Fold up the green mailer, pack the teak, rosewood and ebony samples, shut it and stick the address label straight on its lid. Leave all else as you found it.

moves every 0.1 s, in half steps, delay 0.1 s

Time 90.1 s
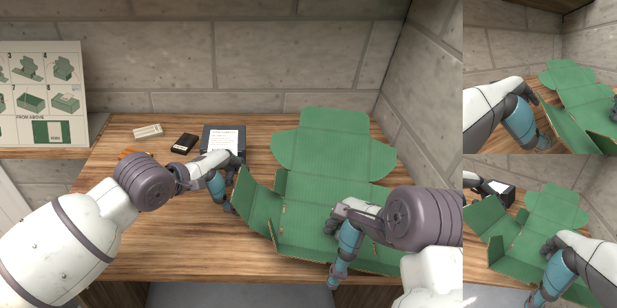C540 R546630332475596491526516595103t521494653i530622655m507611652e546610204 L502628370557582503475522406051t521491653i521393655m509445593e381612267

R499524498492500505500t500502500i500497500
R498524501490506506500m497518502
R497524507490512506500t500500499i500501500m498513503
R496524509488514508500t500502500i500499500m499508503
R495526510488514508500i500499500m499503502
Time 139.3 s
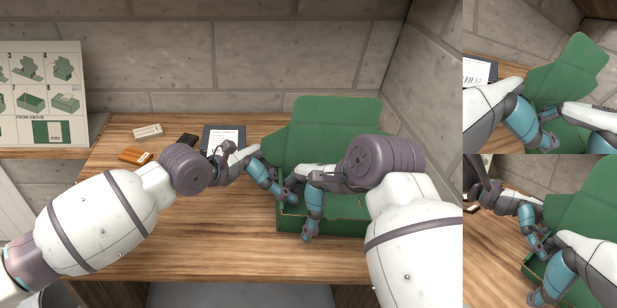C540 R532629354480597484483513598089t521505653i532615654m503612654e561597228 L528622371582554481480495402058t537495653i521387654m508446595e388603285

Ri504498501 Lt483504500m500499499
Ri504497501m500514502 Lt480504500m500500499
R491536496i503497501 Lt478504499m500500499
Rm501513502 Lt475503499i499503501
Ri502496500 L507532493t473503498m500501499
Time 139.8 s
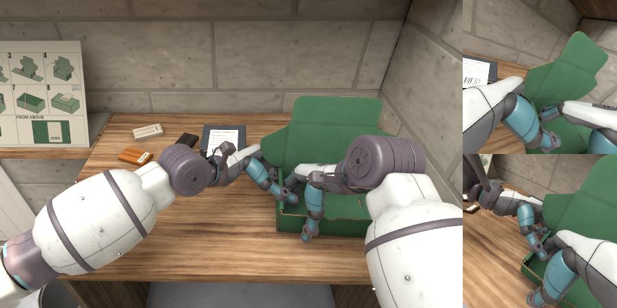C540 R532630354480597484483513598088t521505653i532614655m504612654e561597227 L528623371582554480480494402059t537496653i521388655m508445594e388603286

R492532495m501513502 L507536493t471503498m500501499
R495530496i501496500m502513502 L507540493t469501497i500501500
R498526497 L507544493t482498500i501502500m500500498
R498524497i500498501 L507546493512500500500t485493500i501505500m500500496
Rm502511503 Lt486493500i501506500
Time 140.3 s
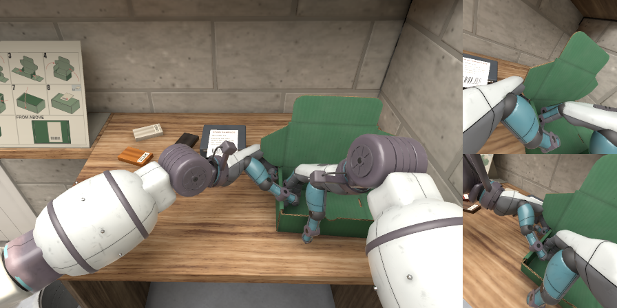C540 R532629353480596483482514597087t521504653i533609655m505614654e561597228 L528623371582554479480493402058t538495653i522388655m508445592e389603286

Ri499500500m502509502 Lm500500496
Ri498501499m503509502 Lt483497500i500504500m500500496
Ri497502499m503508502 Lt482498501i500503501m500500496
Rm503507502 Lt481499501i499502501m500500497
Lt481499501i499502500m500500499
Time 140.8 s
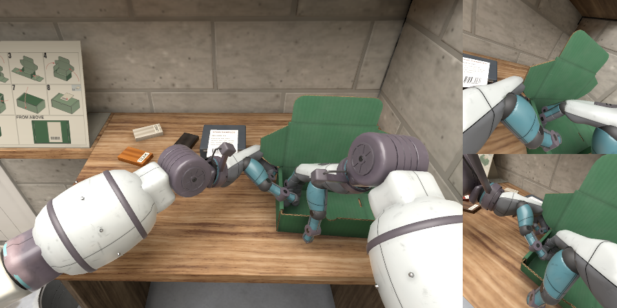C540 R532629354480596482482514597087t521504653i530610654m505614655e561596228 L528623371581554479479494402058t540495653i522388655m508445586e388603286

Rm503506501 Lm500500502
hold
R496528500t500502500i500498500m500501500 Lt481499500i500501500m500500503
R495526503m499496500
Rm499500500 Lm500500502
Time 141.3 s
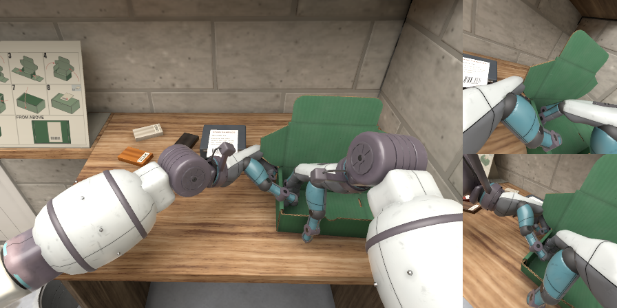C540 R532629354480596481481515597085t521506653i530609654m506612654e561596229 L528623371581554479479494402058t540495653i521387654m508445588e388603286

R497524499m500497500 Lm500500502
Rm500497501 L507540493
Rm500497502 Lt481499501
Ri501501500 Lm500500501
Rm500496502
Rm500496502
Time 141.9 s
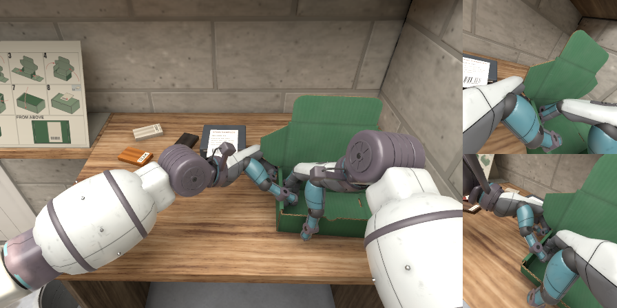C540 R532630355479596481480515597083t521506653i530608654m506611653e561596229 L528623371582554479479494402059t540496653i521388654m508446591e388603286

Rm500496503
Ri500502501
L509534492m500500501
Rm500496502 L507522493
R500526496t500503500i500499499m500496500 L508510495
R498526497m500497500 L508498495
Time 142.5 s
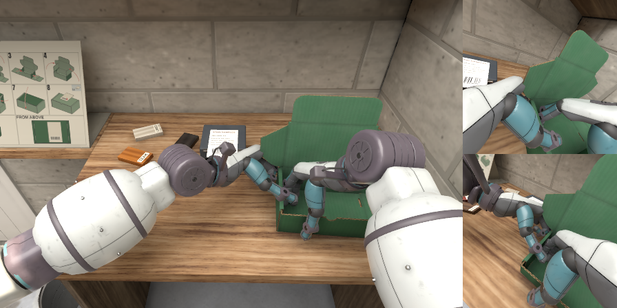C540 R532629355479596481480515597083t521506653i530610655m506609655e561596229 L528623371581554479479494402058t538495653i521387654m508446592e388603286

R498524497t500502500i500498499 L507494496
R497522495t500504500i500501500m500499501 L507498496
Rt500507501i500499501m500498501
Rt500505500i500500501m500499501 L503508498
Rt500502500i500501500
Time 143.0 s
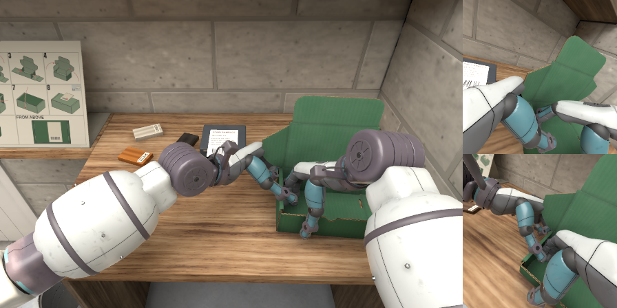C540 R532630355479596481480515597078t522510653i529608655m506608653e561596230 L529620371582555482481496402058t528494654i521387654m509445592e389605284

Rm500500501
Rt499500500
Rt500502500i501500500m500499501 L502506499498502501500
R497522495t500503500 L504500502485502502500
R496522498t500506500i500497500m500497501 L504494507475504506500i500501500
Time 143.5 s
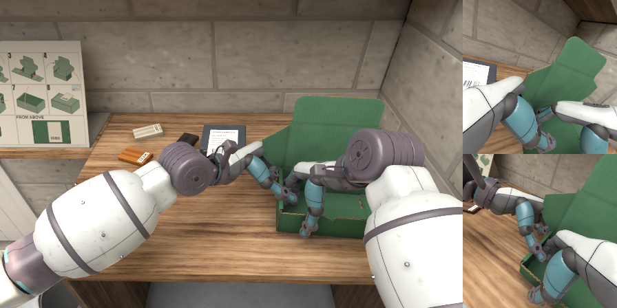C540 R532630355479596480480516597076t522511653i530608655m506608653e561596230 L529620371582554480481492402057t525494654i521387654m509446592e390604285

L502494511472512508500t496501499
R497522495t500504500 L499496513476518511500m500500501
Rt500501500i501501500 L495500515480524513500t500501500i500503501m500500502
L494502513486524511500t500499500m500500501e504452559
Rt499499500i501502500 L498510508500518507500t500495501i500506501m500500499
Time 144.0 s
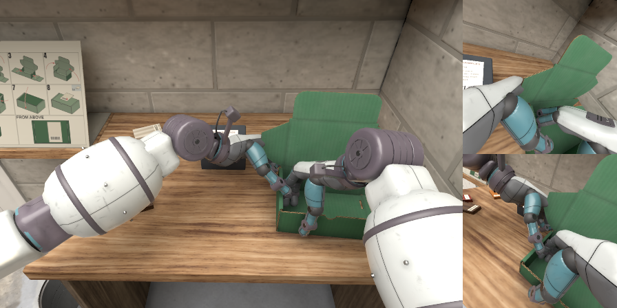C540 R532630356479596480480516597072t522513653i529606655m506606653e561596230 L528619373573554458469471409058t521495653i521388655m509446593e391594299

L499518503514510503500t501489500i501511500m500500497
L502524496524506501500t501481500i502519500m500501496
Ri500502500m500500502 L503530493529502498500t499471497i502527498m500500496
Rt500500501 L501536494531500497500t496479498i502522499m500500496
L498536494527502497500t493488497i501516498m500500496
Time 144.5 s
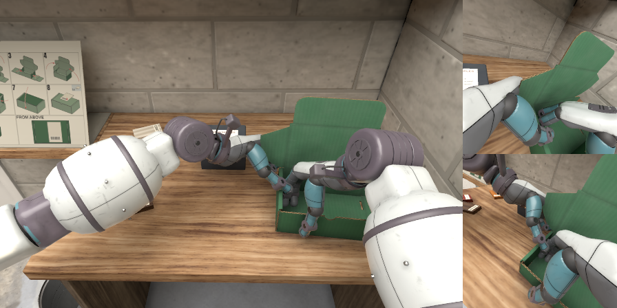C540 R532630355479596480480516597074t522512653i529607655m507606653e561596230 L528622373572561467466489407029t533474653i522402655m509447587e389595296

L497532495516502499500t489499499i500507499m500500496
Ri501499500m499499501 Lt487504500i500503499m500500496
Rt500506499i501497500m499498501 Lt486507501i500500499m500500496
Rt500509499i500495500m499497501 Lt486509501i500499500m500499497
Rt500507499 Lt485509501i500498500m500498499
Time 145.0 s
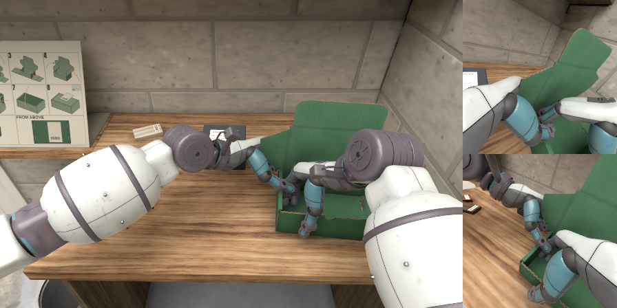C540 R532630355479596480480515597072t522513653i529607655m506606653e561596230 L528622373572563470465494406030t537474652i522401654m509447581e389596295

Rm499496502 Lt484510500i499498500m500499502
Rt499501501 Li499498500m500500504
Rt499499501i501501500m500497502 L498526497508500502500t486510500i500498500m500500504
L496526498513502509500t490512502i500497501m500499504
L496526498517502513500t485513502i500496500m500499505
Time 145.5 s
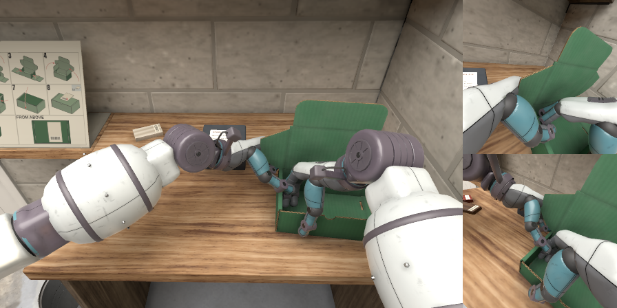C540 R532630355479596481480515597070t522514654i530604655m506606653e561596230 L528623373570565471465495406035t539477651i521397655m509445585e389596296

Rt500501500i500501500 L499526498521502515500t484515502i500495500m500500507
L499526498520502513500t480515501m500502505
Rt500500499 Lt477516500m499500505
Ri500501500 L498528497509502504500t473517500m499499504
Lt475519500
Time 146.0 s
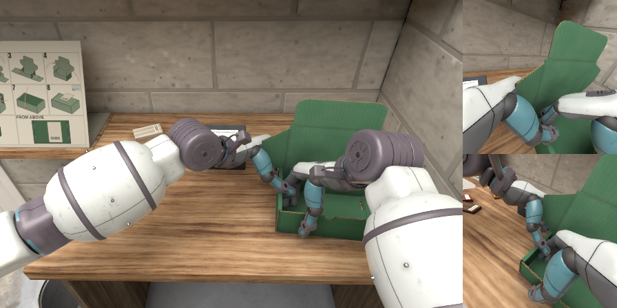C540 R532630355479596481480515597071t522514653i530604655m506606653e561596230 L528623374564573476466499406043t541483653i521393655m508446593e390596296

Lt467519498
Rt499500501 Lt469519497
Lt466518496
Rm499500501 Lt464517495
Lt462516495
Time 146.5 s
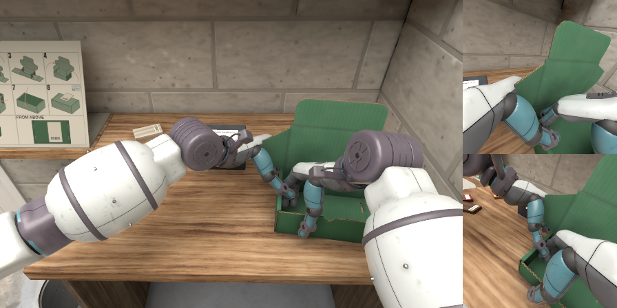C540 R531630355479596481480515597073t523511654i529604655m507604653e561596230 L528623374564573477467498405051t538490653i521393655m508446594e391596296

Lt460515494m501498501
Lt461515494
Lt461514493
Lt461514492
hold
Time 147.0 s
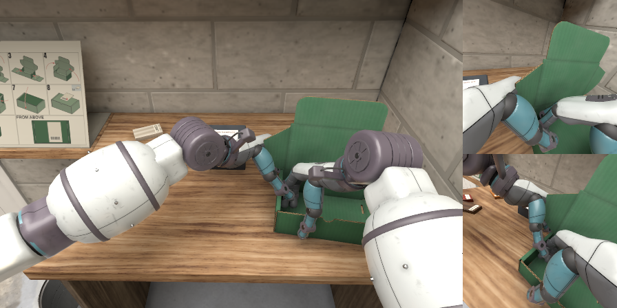C540 R531630355479596480480515597073t523511654i529605655m507604653e561596230 L529622374564573477469497405052t533492654i521393655m509446593e392596296

Lt462514491
Lt463513491m499498501
Lt465511491
R503520501 Lt467508492m499498501
Lt469508493
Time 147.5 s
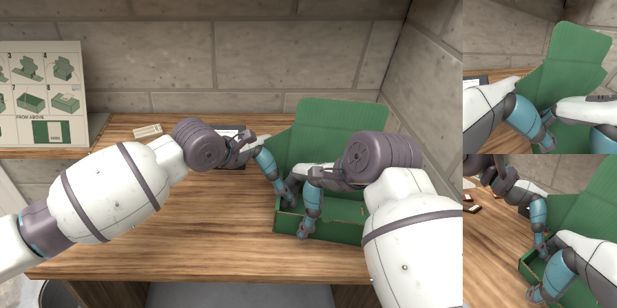C540 R531630355479596481481515597073t525510654i529605655m507604653e561596230 L529623374564574478470497405052t530492653i521393655m508445593e392596295

Lt471509493
Lt472510494
Lt473511494
L492526498506512498500t483510499m501500500
L495518503492512498500t488503501i500504500m501501498
L495508508478510500500t489501501i500505500m500500497
L499496513471508499500t492501500i500502500m500500499
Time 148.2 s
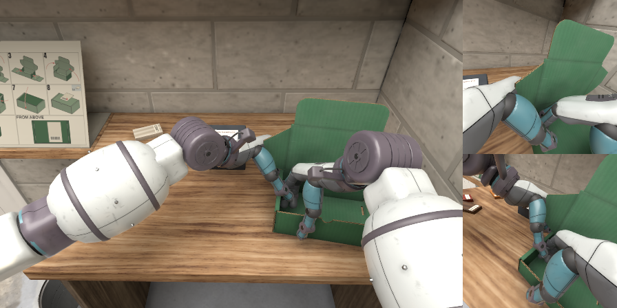C540 R531630355479596481481515597073t524510654i529605655m507604653e561596230 L529623374563572472468491406052t533492654i521395655m509446591e393594298

R504516500492502503500i501501500 L495486515468506499500t495503500i500495500m500500501
R505504497495512503500t497501500i501502500m499502502 L487478517469504500500t492503499i500492500m500500502
R505494492499520506500t498499500i501503500m499504502 L470478517476502503500t493500499i500496500e490470530
R502482489502524506500t499494500i500505500m500507501 L443482515489498509500t495501500i500497500m500500501
R505476490502524503500t500497500i500502500m500502500 L423492509501492516500t499499500i500501500
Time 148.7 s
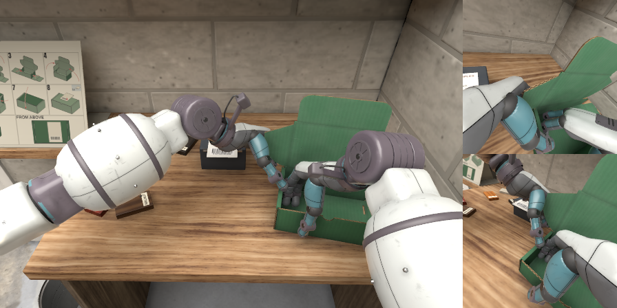C540 R532628355475595483490515598076t522511654i530607655m506606655e560598226 L525618377562564454467468411056t522494653i521390655m508445593e391588305

R510468494498518501500 L426494502506486520500t500499500
R517466496493512500500t500502500i500498500m500497500 L442498494508484521500t500497500i500502500
R522464498490510499500t500501500i500499500m500499500 L467502490508490516500t500499500m500500499
R526466496492510498500t500507500i500495500m500498500 L488508484507498515500t500493500i500507500m500500498
R529466493497510499500t500500499i500498500m500498500 L498508478508500512500t500498500i500502500m500500499
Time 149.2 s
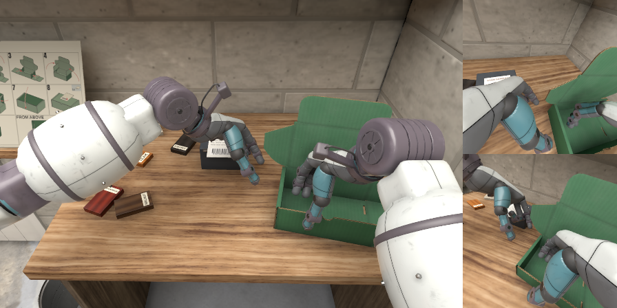C540 R536618354472595485505517598078t522509654i530608655m506607655e562596228 L510616377556575465481470406054t521493653i521392655m509445593e381588305

R531466490502510499500t500502500i500496500m500495500 L498504475509500511500t500497500i500504499
R531468485504512500500t500503500i500495500m500495500 L497504473508500512500t500496496i500504495m500500501
R533468484507512500500m500495500 L498502475508500512500t501492499i501508500m500500499
R533476481510510501500t500504500i500495500m500495500 L498504475508500512500t500501501i500499500m500501500
R534484479510508501500t500504500i500495500m500495500 L498506475508500512500t500501499i500501494m500500501
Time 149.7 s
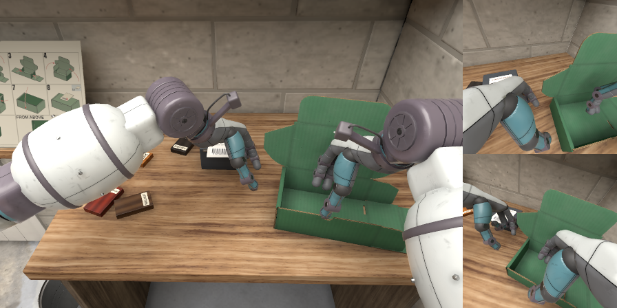C540 R544608351472596492515513598066t522514654i530600655m506601655e566594222 L509616372548583471484476404041t522484652i522400653m509445592e380588304

R532490475511506502500i500495500m500495500 L501502476509500511500t500499493i500502492m500500501
R533492474515506505500t500504500i500495500m500495500 L500502474509500511500t501494488i501503492e497498502
R534496471515506505500t500504500i500496500m500495500 L498502475508500512500t501496492i502503492
R533498470515504505500t500504500i500495500m500495500 L503500479509502513500t501496492i502504492
R531498471515504505500t500504500i500496500m500496500 L516498485513504520500t501495491i501504492
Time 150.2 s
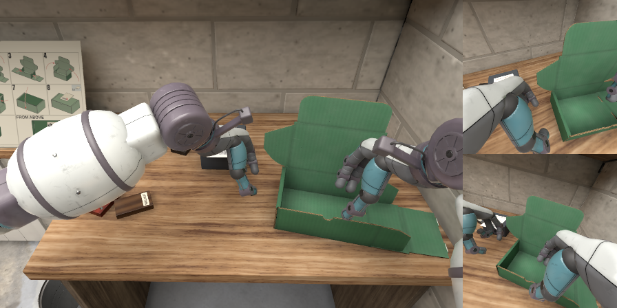C540 R553605345469595505520501598052t522520654i530593655m506593655e568596209 L508616366540589479486483402035t523481642i523405641m509446593e380588305

R534500471515506505500t499505500i500495500m500495500 L530496491514506526500t501495492i501504495
R536498470515506505500t500505500i500496500e488512444 L537494495517508530500t501496496i501504498
R536498470515504505500t500505500i500495500m500495500 L537494495518508531500t500497499i500505500
R533500470516504506500t500505500 L535496495518506531500
R529498475515504505500t500505500 L535498495518506531500i500503500
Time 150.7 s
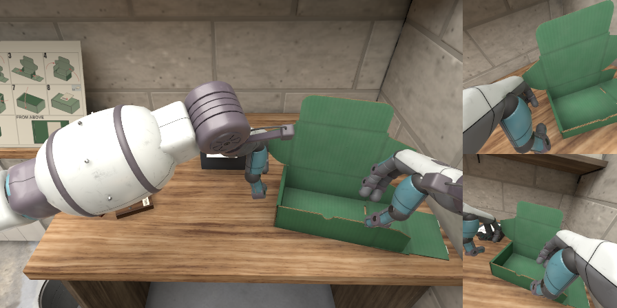C540 R561603339465592520524488596038t522527654i530586655m506586655e566598194 L515614364516598491484493402025t524474634i525412635m509446593e394582311

R516500485t500504499i500497499m500498499 L542502495516506533500t500497500
Rt500508498i500494499m500497499 L550506497513506532500t500498499i500502499e585464522
Rt500502500i501500500m499500500 L557514497510504534500t501496499i501505499m500500497e598462516
Ri500502501 L556526498507500533500t500499500i500500501m499500500e600468505
Rm500502501 L540538496506500527500t500499500i500501500m500500501
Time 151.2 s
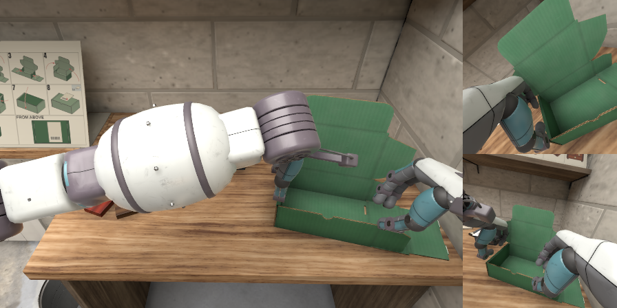C540 R564603336464590525526484595028t522534653i530582654m506583654e565599191 L526616364487599502480500402019t524470633i526417634m509446591e416573315

Rt500499500i500501500 L519546497504500521500i500498501
L497544499505500516500i500499500
L489536502504500510500
Lt501500501
L489532502
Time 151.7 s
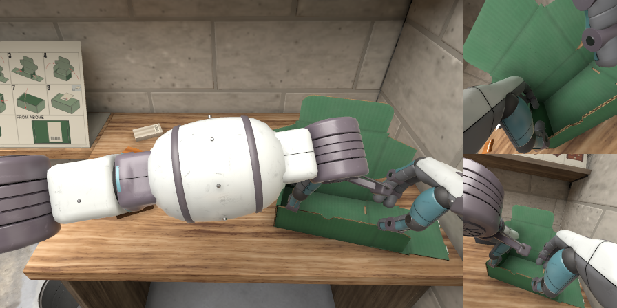C540 R564603336464590525526484595031t522532653i530584654m506584655e565599190 L529622364472596504481499402019t524469632i526415635m509446593e425571313

hold
L489530505506502501500
hold
hold
Lt502501501
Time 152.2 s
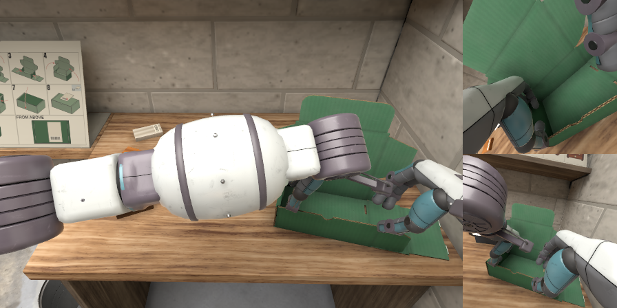C540 R564603336464590525526484595031t522532653i530584654m506584655e565599191 L529622363472596502481496402019t523469633i526415635m509446593e426572314

hold
R502498506
R503498508
hold
hold
